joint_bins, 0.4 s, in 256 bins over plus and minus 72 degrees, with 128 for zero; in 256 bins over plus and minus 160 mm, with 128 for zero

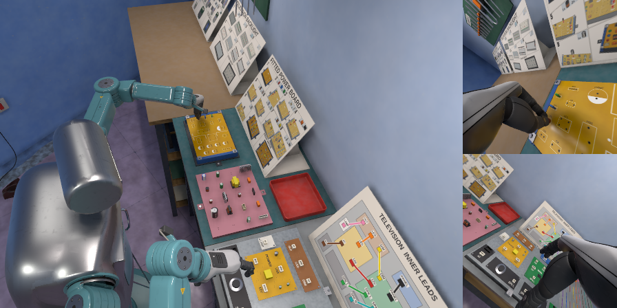R joints 137 65 -73 130 98 -102 65, 404 -252 1120, 0 0 -100, 100 0 0, 96, tips 15 -12 123, 21 106 124, 4 106 125. L joints 93 81 -77 109 50 -91 86, 508 519 908, 2 4 -100, -50 -86 -4, 0, tips 15 -40 124, 17 -50 125, 6 -44 65. Torso joints 194. Base. Camera 317 -536 1916, 20 61 -76, 96 -28 3

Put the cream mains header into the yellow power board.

128 128 128 128 128 128 128 255 128 128 128 128 128 128 128 128 128 133 118 126 142 130 121 131 21 127 140 130 126 113 130 129 129 133 129 128 128 128
